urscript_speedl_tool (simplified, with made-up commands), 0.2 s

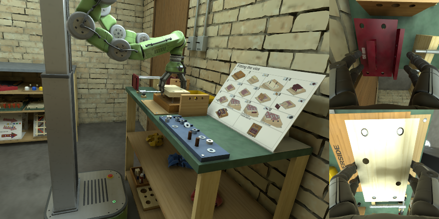R 59 205 1065, -1 100 0, -93 -1 -36, 108, tips 18 -63 147, 18 61 147, -18 61 147, -18 -63 147. L 104 175 1556, 0 100 0, -93 0 -36, 102, tips 18 59 147, 18 -59 147, -18 -59 147, -18 58 146. Base. Camera 1153, 2 29 96, 100 -8 0

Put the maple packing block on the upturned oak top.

right: speedl(in_tool([0.000, -0.002, 0.085, 0.00, 0.00, 0.00]), a=5)
right: rq_move(67)
right: set_thumb([0.000, 0.000, 0.000])
right: set_index([0.000, 0.000, 0.000])
right: set_middle([0.000, 0.000, 0.000])
right: set_ring([0.000, 0.000, 0.000])
left: speedl(in_tool([0.000, 0.000, 0.000, 0.00, 0.00, 0.00]), a=5)
left: rq_move(50)
left: set_thumb([0.000, 0.000, 0.000])
left: set_index([0.000, 0.000, 0.000])
left: set_middle([0.000, 0.000, 0.000])
left: set_ring([0.000, 0.000, 0.000])
set_base([0.000, 0.000, 0.00])
